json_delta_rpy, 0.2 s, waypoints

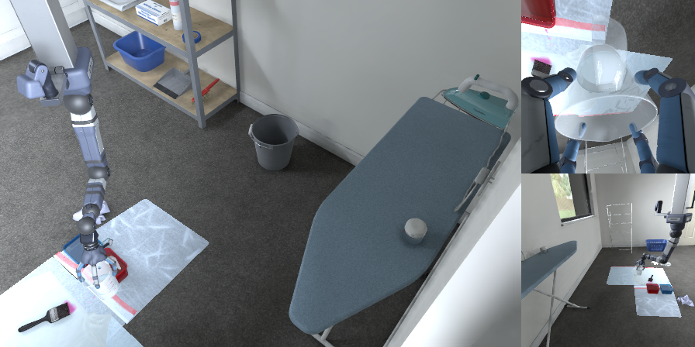R 453 -47 376, 40 -5 -91, 91 14 39, 115, tips 0 -70 146, 62 -2 146, 0 62 146, -63 -2 146. Base. Camera 1376 511 1994, -65 10 -76, 15 99 -1

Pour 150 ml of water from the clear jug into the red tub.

{"arm": {"position": {"x": -9.4, "y": -12.0, "z": -17.3}, "rotation": {"roll": 6.0, "pitch": -0.9, "yaw": -15.5}, "grip": 0.67, "thumb": {"thumb_x": 1.0, "thumb_y": 43.2, "thumb_z": -5.1}, "index": {"index_x": -56.0, "index_y": -8.2, "index_z": -17.5}, "middle": {"middle_x": -4.1, "middle_y": -50.7, "middle_z": -12.9}, "ring": {"ring_x": 55.1, "ring_y": 0.8, "ring_z": -14.9}}, "base": {"forward": 0.1, "left": 0.1, "turn_left": 0.0}}
